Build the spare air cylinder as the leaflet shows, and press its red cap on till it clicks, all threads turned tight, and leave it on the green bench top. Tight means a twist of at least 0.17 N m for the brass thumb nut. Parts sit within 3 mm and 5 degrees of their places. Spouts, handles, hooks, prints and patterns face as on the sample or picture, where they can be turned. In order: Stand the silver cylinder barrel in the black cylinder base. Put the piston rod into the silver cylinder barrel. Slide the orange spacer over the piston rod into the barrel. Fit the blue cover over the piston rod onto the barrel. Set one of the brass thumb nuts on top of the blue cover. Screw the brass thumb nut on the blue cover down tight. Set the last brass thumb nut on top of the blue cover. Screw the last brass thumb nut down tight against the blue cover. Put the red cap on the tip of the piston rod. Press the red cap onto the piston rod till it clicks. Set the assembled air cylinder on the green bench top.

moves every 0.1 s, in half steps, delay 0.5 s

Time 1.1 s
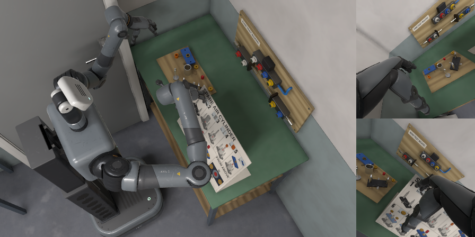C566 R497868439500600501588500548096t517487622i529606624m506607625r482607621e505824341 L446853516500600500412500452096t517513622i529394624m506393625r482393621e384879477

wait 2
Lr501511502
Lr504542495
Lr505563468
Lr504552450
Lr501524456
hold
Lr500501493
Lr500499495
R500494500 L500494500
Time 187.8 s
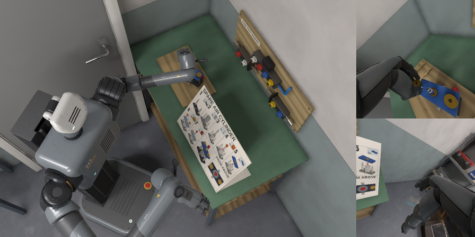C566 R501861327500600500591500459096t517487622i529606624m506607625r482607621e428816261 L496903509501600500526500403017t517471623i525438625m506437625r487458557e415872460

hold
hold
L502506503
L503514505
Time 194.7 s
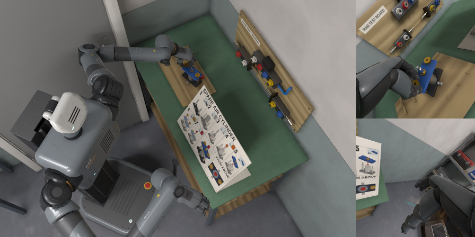C566 R501860327500600500591500459096t517487622i529606624m506607625r482607621e428816261 L495908509499600500400500490016t518470623i525439624m506436624r487460559e388838481

L504500499502394499500t500502500
L504500499500388500500i500498500r500500501
L504500499501386502500t499501500i500497501r500500503
L506500501501384502500t499502501r500500504
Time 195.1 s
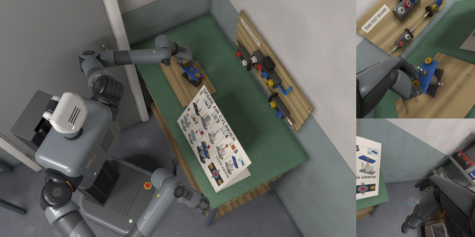C566 R501860327500600500591500459096t517487622i529606624m506607625r482607621e428816261 L495907509499600500403499476021t518472623i525437624m506433624r487460561e388845477

L506502501501384502500i500498501r500500504
L503502500501400502500t499497500i500503500m500504500r500500503e607530475
L502502499501434502500t499495500i500505500m500505500
L500500500501466502500t500495500m500501500
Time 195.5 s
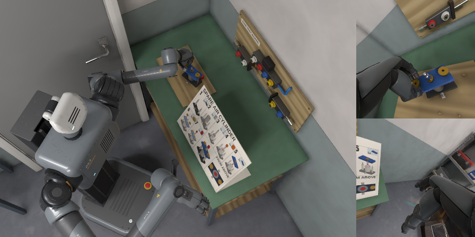C566 R500860327500600500591500459096t517487622i529606624m506607625r482607621e428816261 L496906509500600499449499414026t518474623i525434624m506430624r487460561e394865462

Lt500498500i500501500m500502499
Lt501491497i500503499m500505498r500499498
L500500500t502481493i499508497m500510496r500500497
Lt503477491i499511496m500513495
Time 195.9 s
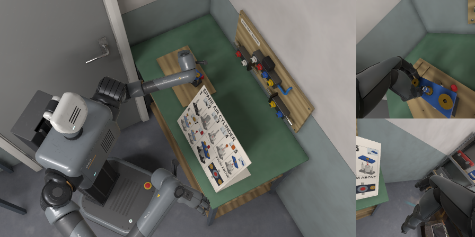C566 R501860327500600500591500459096t517487622i529606624m506607625r482607621e428816261 L497907509501600500524499403026t517474624i525433625m506431625r487460566e417876454

L500500500500502500500t502479492m500513495r500500497
L500498500500510500500t502478491i499511496m500515494r500500497
L499498498500532500500t502478492i499511497m500515495r500500497
L499500498500570500500t502479492i499510497m500514495r500500497
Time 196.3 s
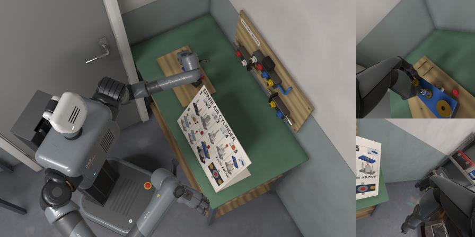C566 R500860327500600500591500459096t517487622i529606624m506607625r482607621e428816261 L496907509500600500532500405017t517468623i525437624m506432624r487460565e422877453

L498500497500602500500t502480493i499508498e390464532
L497500495500616500500t501483494i500506498m500511496r500499497
L495500496499618498500t501486496i500505499m500509497
L496500498499618498500t500488496i500504498m500508497
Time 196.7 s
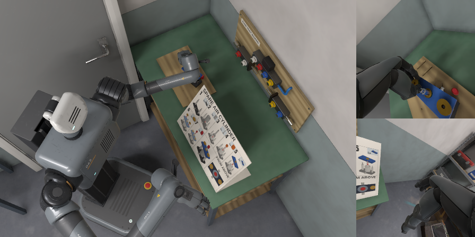C566 R501860327500600500591500459096t517487622i529606624m506607625r482607621e428816261 L497907509500600500526500404014t517466622i525439623m506433624r487460562e421877453

L496500498499614498500t500489497i500503499r500499499
L496500501499606498500t500491497m500507497
L498498501499594498500t500492498i500502500m500506498r500499499
L498498501499570498500t500496499i500501499m500502499e506428553
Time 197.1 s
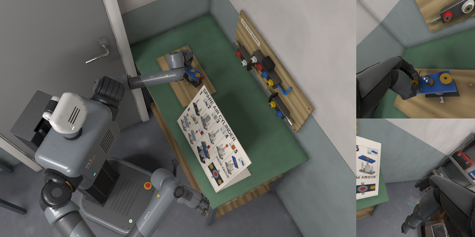C566 R500860327500600501591500459096t517487622i529606624m506607625r482607621e428816261 L496907509499600500454500411014t518467622i525439624m506434624r487459558e401870459

L501498502499544498500t500499500i500500499m500499500r500501501e511480519
L500498500499514498500t500501500i500499500r500501501e506520491
L500498500499490498500i500498500m500498500e499540474
L500498500500454500500t500502499i500497500m500498500e495558455
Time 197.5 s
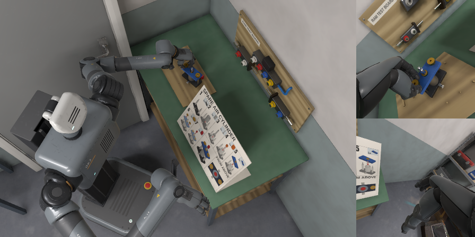C566 R500860327500600501591500459096t517487622i529606624m506607625r482607621e428816261 L495908508499600500403499474015t518468623i525439624m506434624r487458557e387851473

L500498500500420503500t500503499i500497500m500497500
L502498499500398500500t500502500
L503498500500390500500
L504500502500386500500i500499500
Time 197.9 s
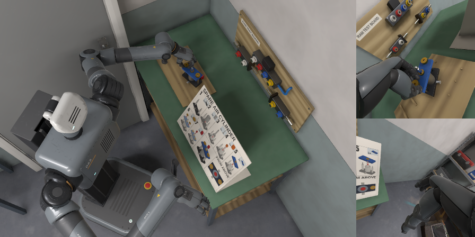C566 R501860327500600500591500459096t517487622i529606623m506607625r482607621e428816261 L495907508500600500400500499018t518469623i525438623m506432624r487459557e388844478

L502500503501386502500
L502502503501386502500m500501500
L501502504501386502500t499501500i500497501r500501502
L501500502502408503500t499498501m500505500r500501509e596526480
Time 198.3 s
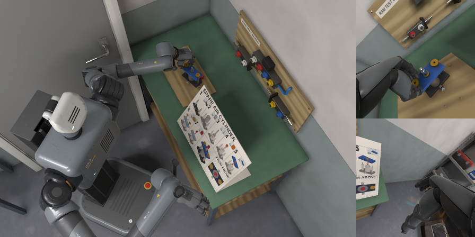C566 R500860327500600500591500459096t517487622i529606624m506607625r482607621e428816261 L495907508500600499419500442024t518472622i525434624m506429624r487459557e389859466

L500500500502444503500
Lm500505500
L498500501500504500500t500498499i500502499m500501499
L500500500500540500500t501488496i499507499m500505498r500500499
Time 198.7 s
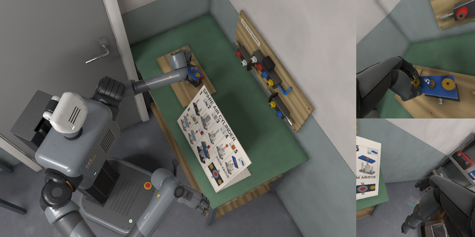C566 R501860327500600500591500459096t517487622i529606624m506607625r482607621e428816261 L496906509501600499489499401024t518472623i525433624m506429624r487459557e407875453

L499500498500582500500t502479492i499512497m500509496r500500497
L497500500500606500500t502479492m500510496e390462532
L497500500500612500500t503477491i499511496m500512495r500500497
L497498500499614498500t503475490i499512496m500513495r500500497
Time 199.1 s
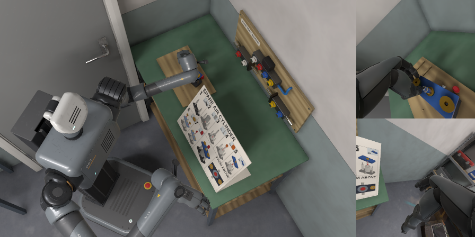C566 R501860327500600500591500459096t517487622i529606624m506607625r482607621e428816261 L496907509500600500524500403022t517470624i526430625m506434625r487460566e420878450

L497498500499614498500t503475489i499513496
L500498500500610497500t503475490r500500497
L500498500500606497500t503477490i499512496m500512495
L500498500499588498500t501487496i500506499m500507498r500500499
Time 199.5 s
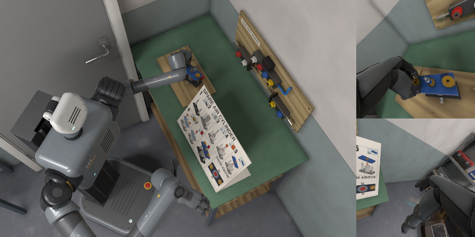C566 R501860327500600501591500459096t517487622i529606623m506607625r482607621e428816261 L495907509499600500463499407016t517467622i525434624m506435624r487460563e405874454

R500500497 L502498499499558498500t500499500i500501500m500501500r500500501e510464535
L503496498499528498500t500501500i500499500m500499500r500500502e511504505
L503496498499500498500t500501500i500498500m500498500
R500500500 L500496500498466501500i500497500m500498500
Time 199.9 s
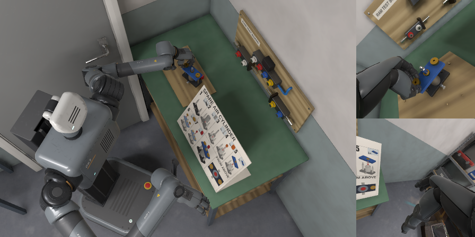C566 R500860327500600501591500459096t517487622i529606624m506607625r482607621e428816261 L495908509499600501406499465015t517467622i525434624m506435624r487460560e389858467

L499498498498428501500t501500499m500498500e495556449
L500498497500402500500i500501500
L503498498500392500500m500500499
L504500499501388502500
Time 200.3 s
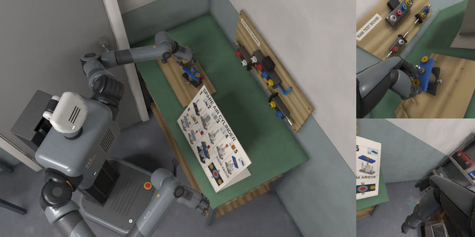C566 R501860327500600500591500459096t517487622i529606624m506607625r482607621e427816261 L495907509500600500400500501019t516470623i525434624m506434624r487460561e389848476

L504502499501386502500t500501500m500501500
L503502500503384500500i500501500
L501502502503384500500
L501500502501400502500t500500502i500502501m500502501r500500505e605528474
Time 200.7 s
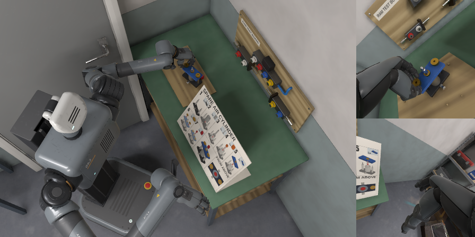C566 R500860327500600500591500459096t517487622i529606624m506607625r482607621e428816261 L495906509500600499415499447022t517470622i525432624m506431624r487460561e389859466

L500500500501434502500i500498501m500503501
L498500501502466503500t500499501m500504500
L497500500501486502500t501492498i500505499m500504499r500500501
Lt502482494i499511497m500508496r500500497
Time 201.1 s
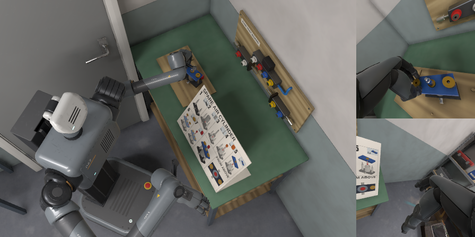C566 R500860327500600500591500459096t517487622i529606624m506607625r482607621e427816261 L496906509501600499483499401021t517471622i525433624m506432624r487460561e406875452

Lt501487496i499509498m500506497
Lt501489497m500506498r500500497
L498498501500504500500t501487496i499509498m500507498r500500497
L498498501500510500500t501488496i499508498m500506498
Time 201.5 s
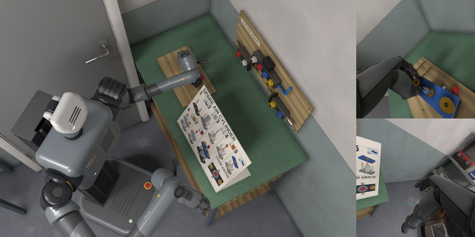C566 R501860327500600500591500459096t517487622i529606624m506607625r482607621e427816261 L496907509500600500525500403021t517471624i525432625m506434625r487460566e421879448

L498500501500530500500t501488497r500500497
L497500500500570500500t501490497i500506498m500504498r500500497
L496500498500600500500e394470531
L496500498500612500500t501489497r500499498
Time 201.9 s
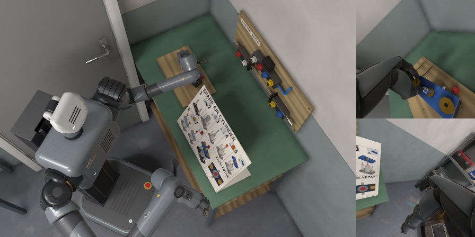C566 R501860327500600500591500459096t517487622i529606624m506607625r482607621e428816261 L496907509500600500526500403017t517469623i525435625m506436624r487460563e422879448

L497500500500614500500t501487496i499507498m500505498
L496500501499614498500t501485496i499509498m500507498r500499499
L496500501499610498500r500499499
L496498501499606498500r500499499
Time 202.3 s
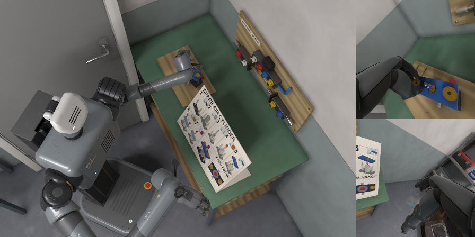C566 R501861327500600501591500459096t517487622i529606624m506607625r482607621e428816261 L496907509500600500489500401017t517469623i525435624m506436624r487460559e414878450

L498498501499596498500t500491497i499507498m500505498
L500498500499568498500t500497499i500502499m500502499
L501498502499536498500t500501500i500499500m500499500r500501501
L500498500500508500500t500501500i500498500m500498500
